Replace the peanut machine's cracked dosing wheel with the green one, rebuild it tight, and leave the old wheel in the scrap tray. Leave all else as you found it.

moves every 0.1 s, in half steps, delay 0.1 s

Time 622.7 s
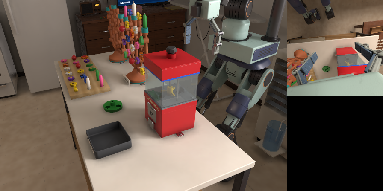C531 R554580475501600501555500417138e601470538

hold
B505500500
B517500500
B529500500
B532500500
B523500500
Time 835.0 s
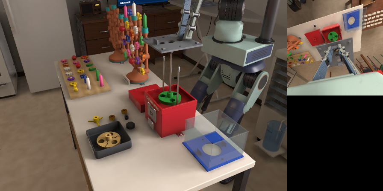C531 R534556445481598491541500409023e593471525

R504550514
R500560504
R500552500
R500538500
R502518500
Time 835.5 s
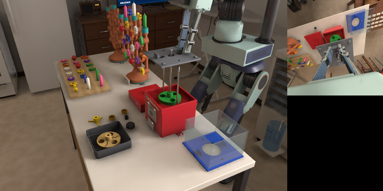C531 R534569447481598491541500409023e592472523

hold
hold
hold
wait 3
R500502500
R500506500
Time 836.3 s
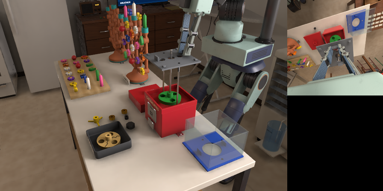C531 R534570447481598491541500409023e592472523

R502508500
R502508500
R500510500
R500510500
R500510500
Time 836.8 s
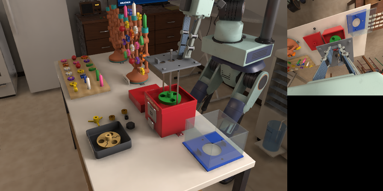C531 R535573447481598491541500409023e592472522

R500510500
R500510500
R500508500
R500508500
R500508500
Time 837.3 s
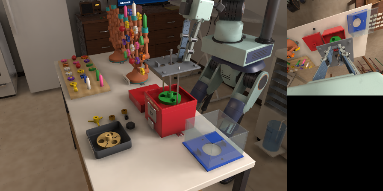C531 R535575447481598491541500409023e591473521

R500510500
R500510500
R500506500
hold
hold
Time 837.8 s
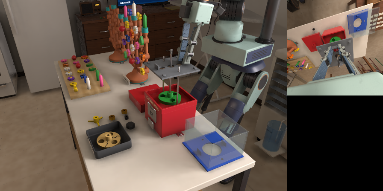C531 R535577447481598491541500409023e591473521

R500512500
R500526500
R500544500
R500556500
R500562500
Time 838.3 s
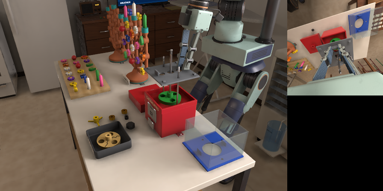C531 R535586447481598492541500409023e590474517

R500560498
R500554500
R500544500
R500530500
R500520500
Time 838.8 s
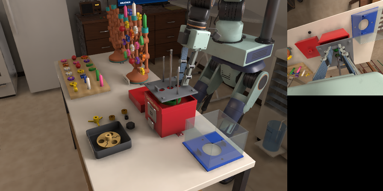C531 R535600447481598491541500409023e587478511

hold
hold
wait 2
R500502500
R500506500
R500508500
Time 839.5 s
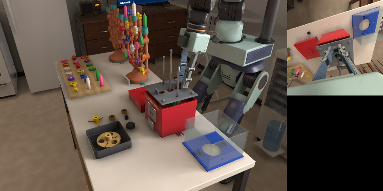C531 R535601447481598491541500409023e586478510

R500510500
R500510500
R500508500
R500508500
R500508500
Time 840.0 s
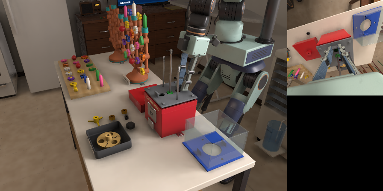C531 R535604447481598491541500409023e586479509

R500508500
R500508500
R500508500
hold
R500500500
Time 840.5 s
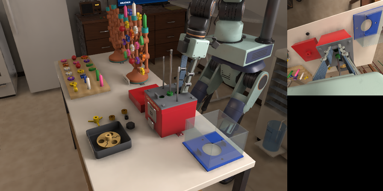C531 R535606447481598491541500409023e585479508

hold
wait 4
R500498500500500500519
hold
hold
R500498500
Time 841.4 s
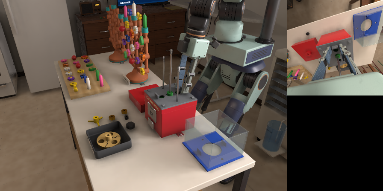C531 R535605447481598491541500409042e586479508

R500492500
R500480500
R500462502
R500446500
R500430500
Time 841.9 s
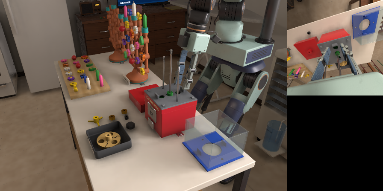C531 R535598447481598491541500409042e587477512

R500418500
R500410502
R498408500
R490408499
R478412501500500502496
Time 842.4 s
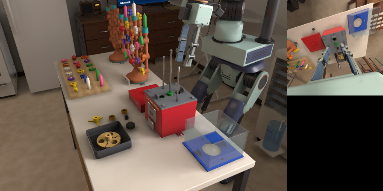C531 R534573447481598491541500409042e591472522

R462424500
R447436498498500504500
R435460497498500504500
R425480499499500506500
R423508497497500506500
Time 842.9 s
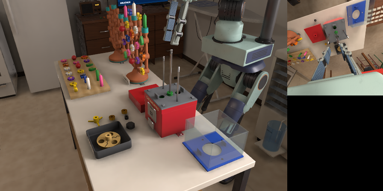C531 R519559446477597490541500409038e588473521

R425532497497500506500
R423556499497500506500
R425576497497500506500
R425584497497500508500
R425584497497500508500
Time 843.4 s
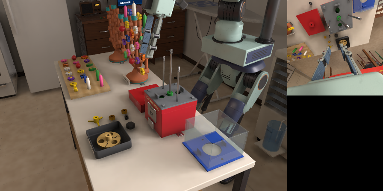C531 R498575446472595488541500409038e578479513

R423584499497500508500
R423586499497500506500
R423586499495500507500
R423586497495500509500
R425582497497500508500
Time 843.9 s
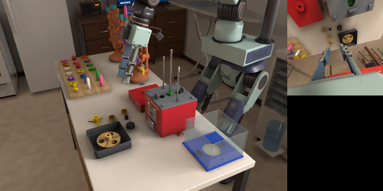C531 R477598446467593485541500409038e563491504

R425584497497500506500
R425584497497500506500
R427582496497500506500
R435584495497500506500
R443582499497500506500
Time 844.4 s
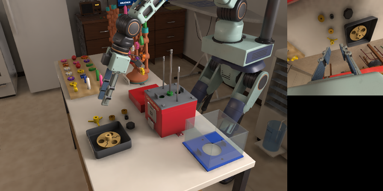C531 R457621445463591484541501409038e546511498

R457560497497500506500
R471538497
R486518498
hold
hold
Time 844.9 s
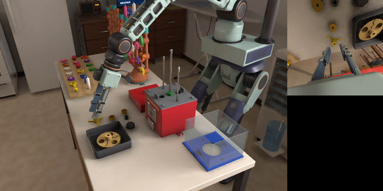C531 R450631445460590482541500409038e541520497

hold
hold
R500506500
R500514500
R500522500
R502524502
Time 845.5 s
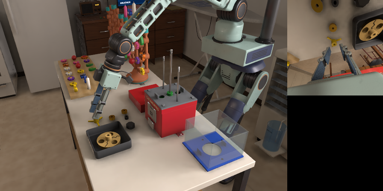C531 R451633445460590482541500409038e541521496

R502522502
R500514500
R500508498
R500504500
hold
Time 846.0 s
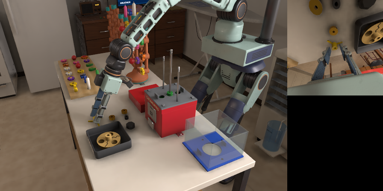C531 R451637445460590482541500409038e540523496

R500500500498500500472
R500500500
hold
hold
hold
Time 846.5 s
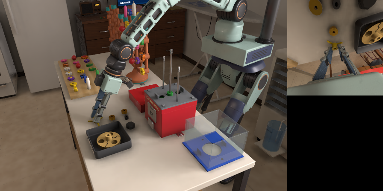C531 R451637445460590482541500409021e540523496

hold
hold
hold
R500492500
R500480500
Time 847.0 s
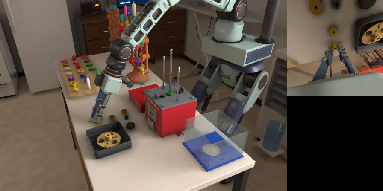C531 R451636445460590482541500409020e540522496

R500462500
R502444500
R512424501
R524406499
R542400499
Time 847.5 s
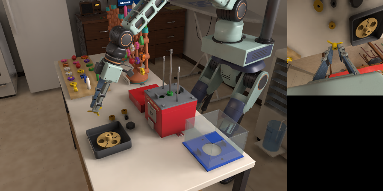C531 R453619445460590481541499409020e545511499

R558406497
R570412498
R578418497
R582422496
R584424494502500498500
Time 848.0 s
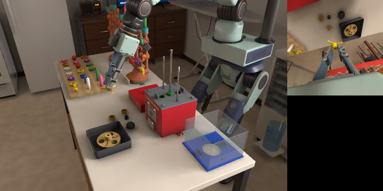C531 R472595444459589481541499409020e563491504

R582422496
R582422496
R582422496
R580424497
R582422496
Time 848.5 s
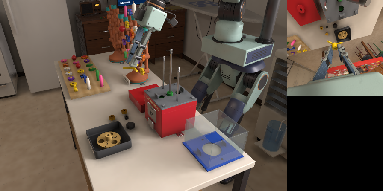C531 R495573443460590481541500409020e582478513

R580424497
R580432495
R578440495
R572460496
R562482497
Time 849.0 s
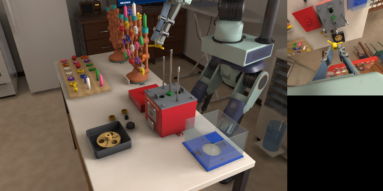C531 R516556442460590482541500409020e594471525

R546500497
R532512496
R516516498
R504518500
hold
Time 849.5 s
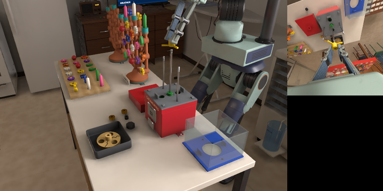C531 R523559442460590482541500409020e596471527

hold
R500500500
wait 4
R500502498
R498506498
R498510498
